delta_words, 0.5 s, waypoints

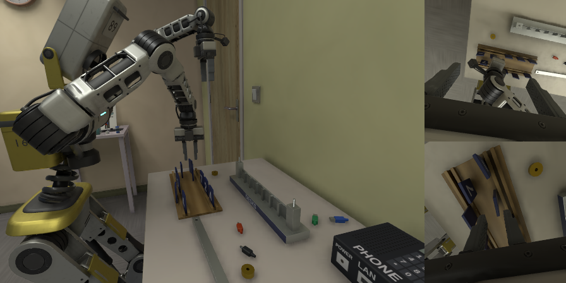R -99 283 831, 0 100 -1, 99 0 10, 28. L -17 -19 868, 0 100 0, 25 0 -97, 110. Base. Camera 392, -1 26 97, 100 4 0

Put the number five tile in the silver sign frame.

R right 1 down 7 away 5 cw 2 close 3 L right 0
